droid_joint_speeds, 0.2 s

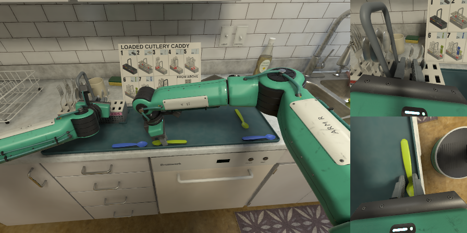R joints 93 7 -104 86 -90 91 167, 573 15 936, 1 -25 -97, -100 -2 0, 19. L joints 73 54 -86 112 0 -66 -104, 725 286 1039, 96 13 -25, 8 -97 -22, 17. Torso joints 647. Base. Head -3 41. Camera 140 -2 1445, 75 -4 -66, -6 -100 0

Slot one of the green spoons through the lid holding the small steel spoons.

[-0.15, 0.42, 0.23, 0.29, -0.05, -0.53, -0.09, 0.83, 0.01, -0.01, 0.00, 0.00, 0.00, -0.02, -0.02, 0.78, 0.000, 0.000, 0.000, 0.00, 0.00, 0.00]
